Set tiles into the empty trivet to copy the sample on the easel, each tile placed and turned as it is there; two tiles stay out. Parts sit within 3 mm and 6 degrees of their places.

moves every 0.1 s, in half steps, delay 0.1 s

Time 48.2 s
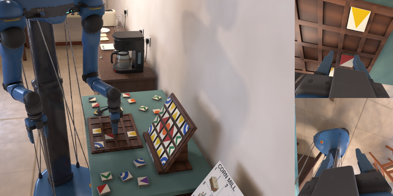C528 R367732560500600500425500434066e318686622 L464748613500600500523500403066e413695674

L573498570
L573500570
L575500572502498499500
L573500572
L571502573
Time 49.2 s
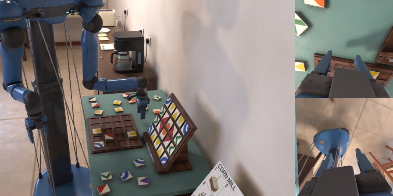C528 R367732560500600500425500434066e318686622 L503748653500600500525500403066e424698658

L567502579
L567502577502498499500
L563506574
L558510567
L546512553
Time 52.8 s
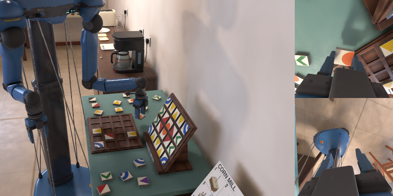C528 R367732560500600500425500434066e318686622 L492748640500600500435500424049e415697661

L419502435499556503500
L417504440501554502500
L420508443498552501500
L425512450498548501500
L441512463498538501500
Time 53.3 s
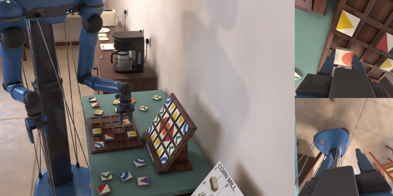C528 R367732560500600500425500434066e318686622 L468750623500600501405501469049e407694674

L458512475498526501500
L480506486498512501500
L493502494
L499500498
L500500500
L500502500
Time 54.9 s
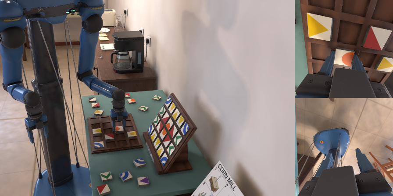C528 R367732560500600500425500434066e318686622 L464757621500600500403500478056e407694677

hold
hold
hold
L500496500
L500484500
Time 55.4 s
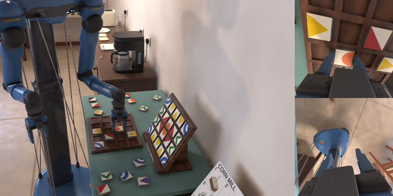C528 R367732560500600500425500434066e318686622 L464757621500600500403500478055e407694677

L501472502
L512468508
L528470517501502502511
L548474531
L565480541
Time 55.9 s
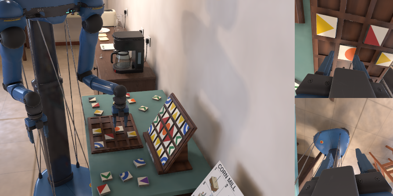C528 R367732560500600500425500434066e318686622 L469750623499600500402499478055e407694673

L575490550
L582496556
L582500561
L580500563
L579500566
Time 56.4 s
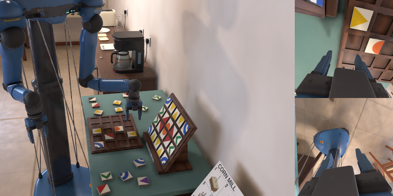C528 R367732560500600500425500434066e318686622 L492748640499600499402499478066e416697661

L577500566
L576500567
L574500570501502497500
L573500570
L573500570
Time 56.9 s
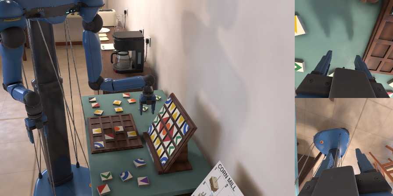C528 R367732560500600500425500434066e318686622 L512748659499600499402499479066e433697658

L574500570
L574500570
L574500568
L572502569
L568506566
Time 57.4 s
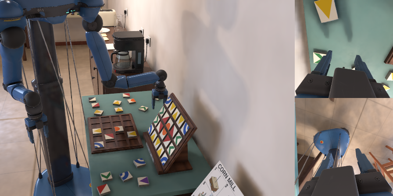C528 R367732560500600500425500434066e318686622 L530748676500600500402499479066e454693663

L562510560
L549510548
L534508532
L517504515
hold
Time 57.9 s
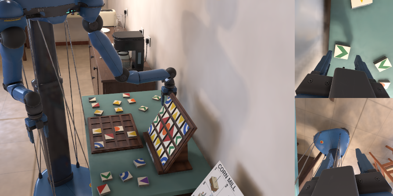C528 R367732560500600500425500434066e318686622 L544751689499600500402499479066e467687669

hold
L500500500500502500500
L500500500
L500510500
L498526501
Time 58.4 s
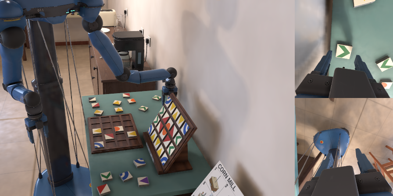C528 R367732560500600500425500434066e318686622 L544752689500600500402500480066e467687669

L499534503500502500500
L501534502
L500528500
L500518500
L500508500
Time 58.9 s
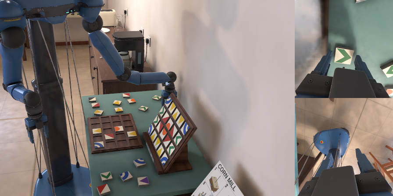C528 R367732560500600500425500434066e318686622 L544760690499600500402499481066e468687669

hold
hold
L500500500500500500478
hold
hold
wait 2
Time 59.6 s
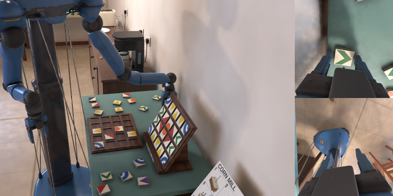C528 R367732560500600500425500434066e318686622 L544761690500600500402500481050e468687669

hold
L500496500
L500482500
L497468499500500500490
L490460491500504500500
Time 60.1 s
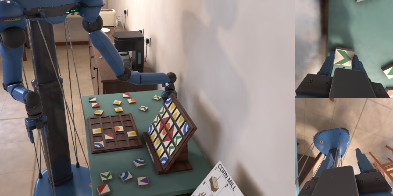C528 R367732560500600500425500434066e318686622 L544758690500600500402500481049e467687669

L481458478500510500500
L464464458500518500500
L450472442500526500500
L442484433500532500500
L437492426498534501500
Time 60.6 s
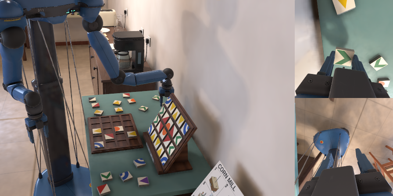C528 R367732560500600500425500434066e318686622 L533748677501600500400501501049e454693663

L434498425499536503500
L435500427501536502500
L437502426500536500500
L436502424498534501500
L434500425498534501500
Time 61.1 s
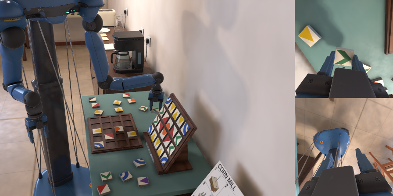C528 R367732560500600500425500434066e318686622 L515748656500600501406500534049e436697658

L435500427498534501500
L437500426498536501500
L439500425498536501500
L438500423500534500500
L440498423500534500500
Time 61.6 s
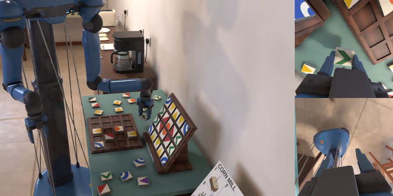C528 R367732560500600500425500434066e318686622 L498748636500600501422500563049e422698660

L444498421498536501500
L447500418498536501500
L450502414499534503500
L453502413499534503500
L457504412498534501500
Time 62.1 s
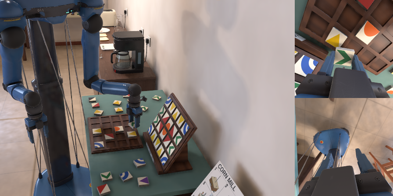C528 R367732560500600500425500434066e318686622 L484748615500600501445499583049e421697662

L459504411498534501500
L461508412498534501500
L464512419498530501500
L471512436498524501500
L481508456498516501500
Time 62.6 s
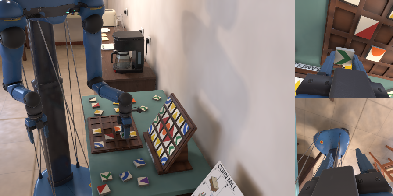C528 R367732560500600500425500434066e318686622 L473750593500600501473500596049e427698657

L491504478498508501500
L499500492
hold
L500500500
L500502500
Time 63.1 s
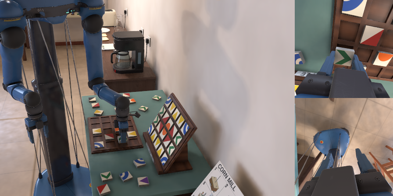C528 R367732560500600500425500434066e318686622 L471751589500600500478500598049e428698656

L500510500
L500518500
L500520500
L500518500
L500514500
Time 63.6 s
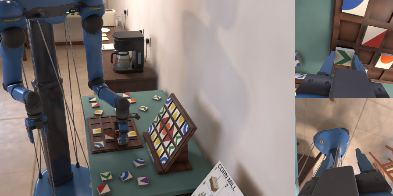C528 R367732560500600500425500434066e318686622 L471755588500600500478500598049e428698656

L500510500
L500506500
L500504500502500499510
L500502500502500499506
hold
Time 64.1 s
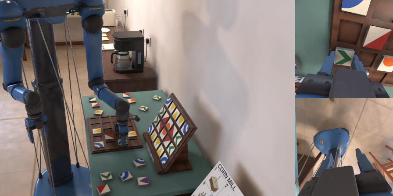C528 R367732560500600500425500434066e318686622 L472758588500600501478500598049e428698655

hold
L500496500
L500484500
L501472504
L507468517500498500500
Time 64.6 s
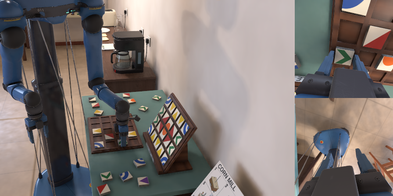C528 R367732560500600500425500434066e318686622 L472755588500600500478500598055e428698656

L513468534501494502511
L522474556501490502500
L530482576500486500500
L536490591500484500500
L540496598500484500500
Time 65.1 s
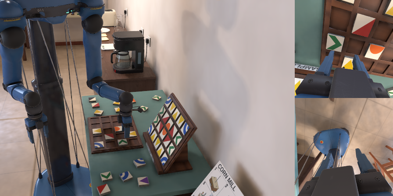C528 R367732560500600500425500434066e318686622 L478748606499600500468500595055e423698662

L541500600500482500500
L538500599502482499500
L538500599501484497500
L541500600501484497500
L541502600502482499500
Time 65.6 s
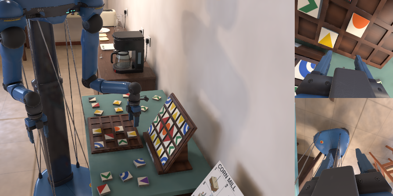C528 R367732560500600500425500434066e318686622 L488748630499600499455500589066e415697662

L543500599502482499500
L543500599502482499500
L541500600502484499500
L542500602502484499500
L542500602502482499500
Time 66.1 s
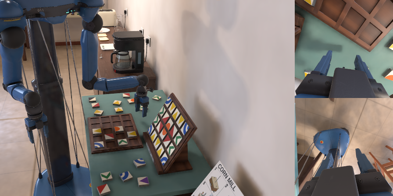C528 R367732560500600500425500434066e318686622 L500748661499600499439501579066e421698658

L542500602504482499500
L541500600504482499500
L543500599502484499500
L544500601502484499500
L542500602502482499500
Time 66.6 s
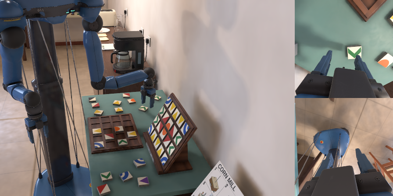C528 R367732560500600500425500434066e318686622 L510748685500600499428500570066e436697662

L542498602503482501500
L544500601503482501500
L543502599500484500500
L539506594500484500500
L534510588502484499500
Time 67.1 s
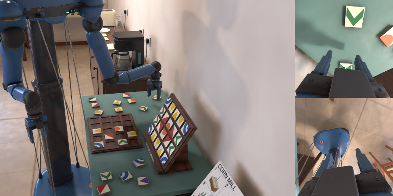C528 R367732560500600500425500434066e318686622 L521749713499600499418500557066e454692675

L529510568502488499500
L520508546502492499500
L511504522
L502500506
hold
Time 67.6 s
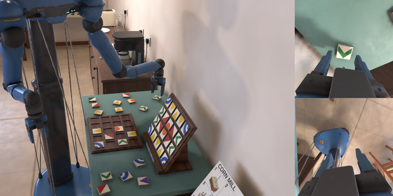C528 R367732560500600500425500434066e318686622 L527751726499600500413499550066e461688682

hold
L499516503
L498532505499500498500
L497536503
L500532500
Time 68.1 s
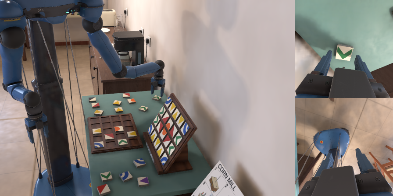C528 R367732560500600500425500434066e318686622 L526756727500600500413500550066e461687682

L500524500
L500514500
hold
hold
L500500500502500499478
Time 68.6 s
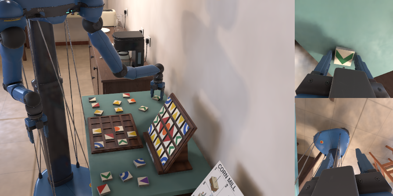C528 R367732560500600500425500434066e318686622 L526760727500600500413500550066e462687682

hold
hold
hold
hold
hold
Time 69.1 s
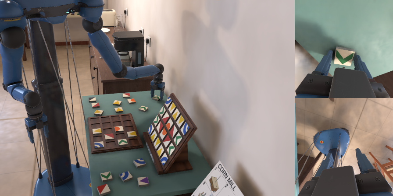C528 R367732560500600500425500434066e318686622 L526760727500600500413500550050e461687682

hold
hold
L500496500
L500482500500500500490
L499468498
L495460487498498501500
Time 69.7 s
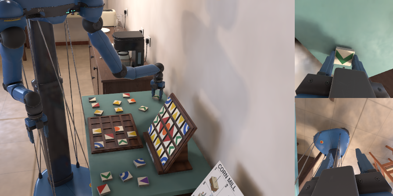C528 R367732560500600500425500434066e318686622 L526757727500600501413500550049e460688682

L489458472498496501500
L480462448500494500500
L471472425500490500500
L465484411500486500500
L462494401500486500500
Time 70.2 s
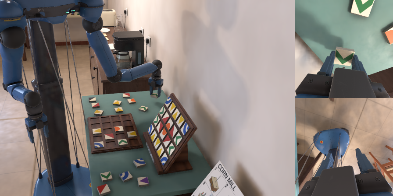C528 R367732560500600500425500434066e318686622 L520748711501600501410500543049e450694671

L461498399498486501500
L461500399498486501500
L463502401498486501500
L461502399498486501500
L461500399498486501500
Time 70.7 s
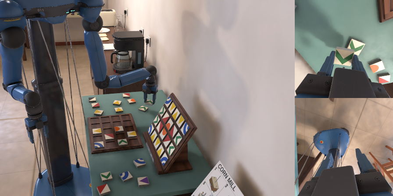C528 R367732560500600500425500434066e318686622 L509748683501600500405500530049e433697660

L461500399500484500500
L461500399500484500500
L460500402498486501500
L458500403498486501500
L455502402498486501500
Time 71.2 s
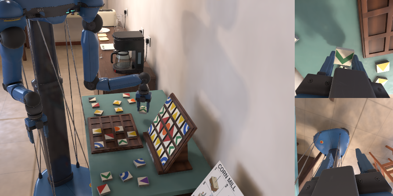C528 R367732560500600500425500434066e318686622 L498748655501600501401500516049e418697659

L453502402498486501500
L452500405498486501500
L448500406498486501500
L445500408498484501500
L443500408498484501500
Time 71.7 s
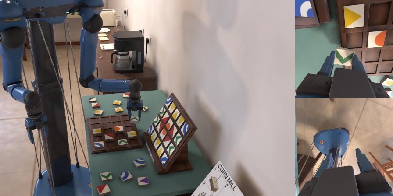C528 R367732560500600500425500434066e318686622 L484748629501600501400501502049e413696665

L443500408498486501500
L441500409498486501500
L441502409498486501500
L442502407498486501500
L443504408499486503500
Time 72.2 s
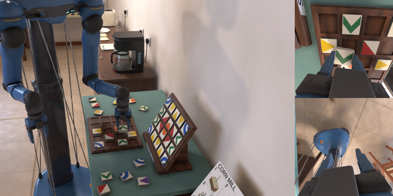C528 R367732560500600500425500434066e318686622 L466748602501600501401501488049e419697668

L447508413499486503500
L450512421498488501500
L460512436498490501500
L472508455498492501500
L486504475
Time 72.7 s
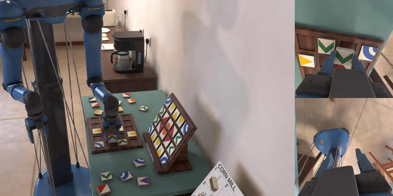C528 R367733560500600500425500434066e318686622 L456751586501600500402501478049e426698660

hold
hold
hold
L500510500
L500520500501500502500
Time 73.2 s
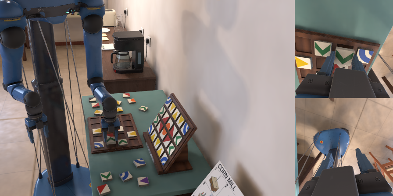C528 R367732560500600500425500434066e318686622 L455752585500600500402500478049e426698659

L500522500
L500518500
L500514500
L500512500
L500506500
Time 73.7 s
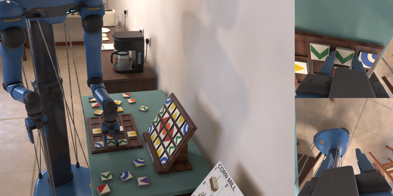C528 R367732560500600500425500434066e318686622 L455757585500600500402500478049e426698659

L500502500500500500510
L500502500500500500506
hold
hold
L500498500
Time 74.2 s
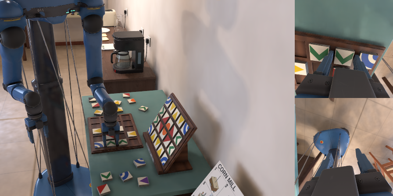C528 R367732560500600500425500434066e318686622 L455758585500600500402500478059e426698659

L500484500
L501470504
L510466513500498500500
L524466527500494500511
L543470545500492500500
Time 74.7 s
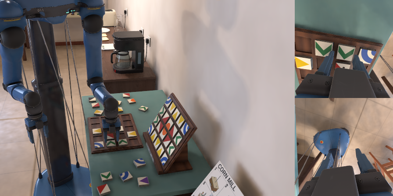C528 R367733560500600500425500434066e318686622 L458750588500600500403500476055e425698661

L558478561502492499500
L567486573502490499500
L572492579500488500500
L574494581500488500500
L577494582501488497500
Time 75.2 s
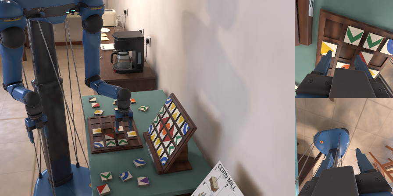C528 R367732560500600500425500434066e318686622 L476746608499600499406499467066e421697664

L580496578501488497500
L581498576502488499500
L584498572502488499500
L589500568502490499500
L593502562502490499500
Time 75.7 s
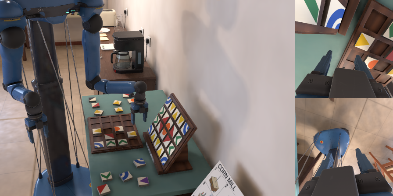C528 R367732560500600500425500434066e318686622 L501746630499600499410499456066e426698658

L596502559503490497500
L599502551503490497500
L602504546502490499500
L604506541500490500500
L604508537502492499500
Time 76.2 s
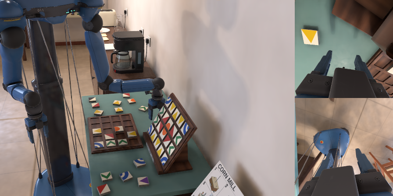C528 R367732560500600500425500434066e318686622 L526747642499600500415499448066e448695655

L601512534501492497500
L593514528501492497500
L571514522
L549512515499496498500
L524506508
